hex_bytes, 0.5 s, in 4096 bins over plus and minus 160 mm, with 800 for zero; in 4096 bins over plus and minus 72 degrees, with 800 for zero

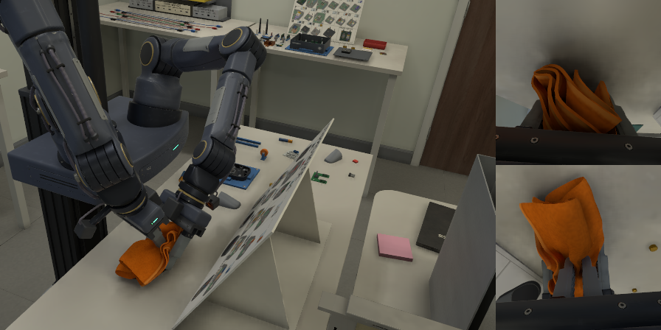R -140 558 669, 27 91 32, -76 0 65, 9. L -137 596 665, -44 74 -51, 75 0 -66, 60. Base. Camera 1413, 4 49 87, 100 -7 0

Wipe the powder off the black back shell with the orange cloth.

99A81D7A4800800800F56800800800800800800815800800800
